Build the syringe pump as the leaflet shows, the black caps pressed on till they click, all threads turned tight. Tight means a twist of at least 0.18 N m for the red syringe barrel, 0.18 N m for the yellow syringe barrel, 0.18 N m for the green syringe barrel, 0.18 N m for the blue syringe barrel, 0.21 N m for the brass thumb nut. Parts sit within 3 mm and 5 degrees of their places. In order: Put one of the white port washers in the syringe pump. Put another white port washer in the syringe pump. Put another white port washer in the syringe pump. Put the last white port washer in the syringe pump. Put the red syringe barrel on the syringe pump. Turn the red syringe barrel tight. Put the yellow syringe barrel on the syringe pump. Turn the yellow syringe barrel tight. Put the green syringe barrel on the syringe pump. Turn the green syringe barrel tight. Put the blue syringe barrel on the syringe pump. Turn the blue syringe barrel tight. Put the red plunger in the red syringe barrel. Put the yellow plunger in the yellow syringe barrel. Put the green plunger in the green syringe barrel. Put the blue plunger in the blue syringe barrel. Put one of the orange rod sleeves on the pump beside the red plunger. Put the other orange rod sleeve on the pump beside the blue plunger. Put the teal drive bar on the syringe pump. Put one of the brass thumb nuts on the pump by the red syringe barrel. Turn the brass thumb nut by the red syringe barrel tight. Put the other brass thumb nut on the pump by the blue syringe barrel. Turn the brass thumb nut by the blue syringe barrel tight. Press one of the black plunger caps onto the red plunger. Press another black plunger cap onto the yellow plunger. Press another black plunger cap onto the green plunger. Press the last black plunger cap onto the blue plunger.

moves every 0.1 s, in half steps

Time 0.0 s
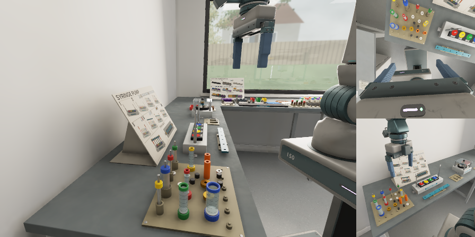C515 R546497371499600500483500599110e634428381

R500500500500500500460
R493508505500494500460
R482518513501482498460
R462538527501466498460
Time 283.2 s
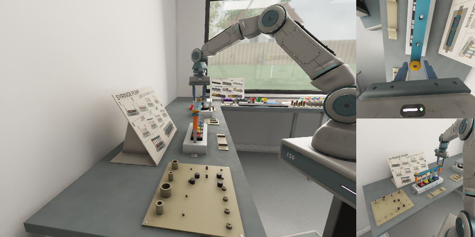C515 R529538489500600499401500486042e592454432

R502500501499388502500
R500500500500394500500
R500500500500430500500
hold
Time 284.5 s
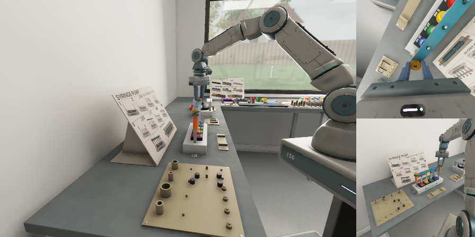C515 R529538489500600500410500457028e594454434

R500500500501612498500
R498500499501614498500
R498500499501614498500
R498500499501614498500
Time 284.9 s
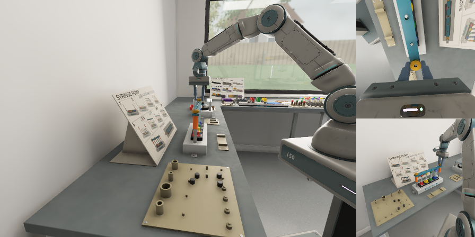C515 R530538489500600499406500535028e590454431

R497500501501614498500
R497500501501614498500
R497500501501614498500
R497500501501614498500
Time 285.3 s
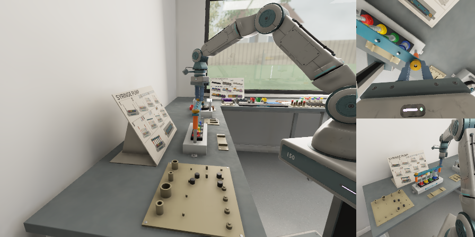C515 R530538489499600500460500592028e587454427

R497500501501614498500
R497500501501614498500
R496500503501612498500
R496500503501612498500
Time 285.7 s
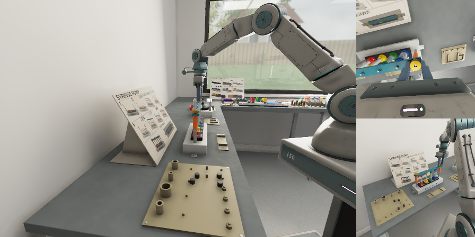C515 R530538489500600499538500592028e582455423

R496500503501614498500
R496500503503614499500
R498500504503614499500
R498500504503614499500
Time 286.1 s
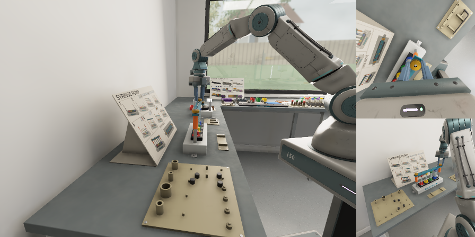C515 R530538489500600499593500537028e578456420

R498500504503614499500
R498500504501614498500
R498500504502614496500
R498500504502614496500
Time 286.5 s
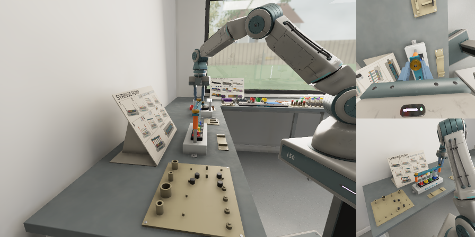C515 R529538489499600499591500459028e574458416

R498500504502614496500
R498500504501614498500e472520480
R498500504501614498500
R498498504501614498500
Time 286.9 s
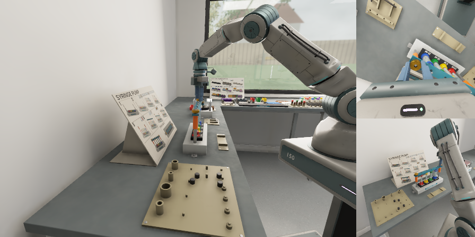C515 R529538489500600499543500410028e569461413

R500498504501614498500
R500498504501614498500
R500498504501614498500
R498498504501614498500
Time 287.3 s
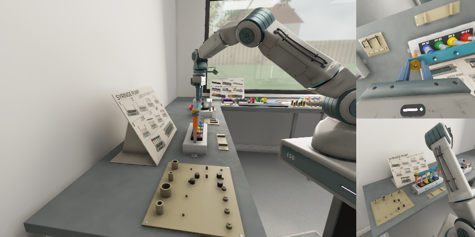C515 R529538489500600499455499410028e565464410

R499498502501606498500
R499498502501568498500
R499498502501528498500
hold
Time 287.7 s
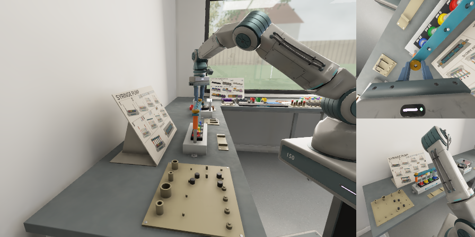C515 R529538489500600499418499443028e562467408

hold
R499498502503500499513
hold
R500500500500498500500
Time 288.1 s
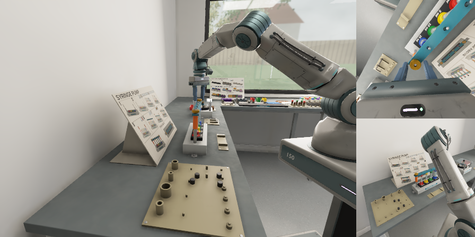C515 R529538489500600500417500444041e562467408

hold
R502500501500492500500
R500500500500456500500
R500500500500414500500
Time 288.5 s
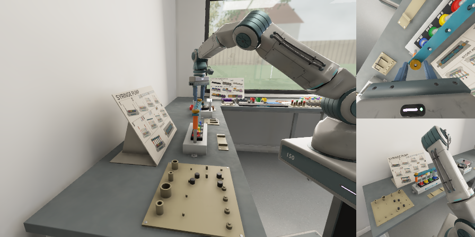C515 R529538489500600500420500440041e563466409

R502500501500390500500
R503500499500386500500e518482510
R501500498499386502500
R500500500499388502500
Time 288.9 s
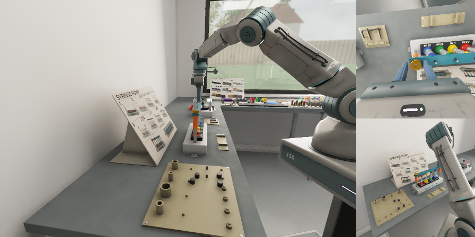C515 R529538489500600500493500400041e566463411

R500500500499388502500
R500500500500386500500
R498500499500386500500
R500500500500386500500
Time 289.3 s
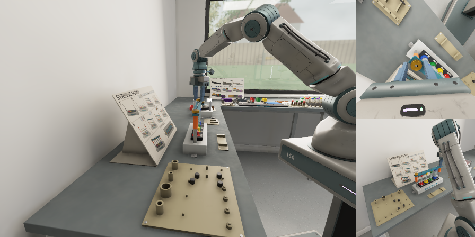C515 R529538489500600500559500419041e571459414

R501498498497386501500
R501498498497386501500
R502500501499386502500
R500500500499386502500
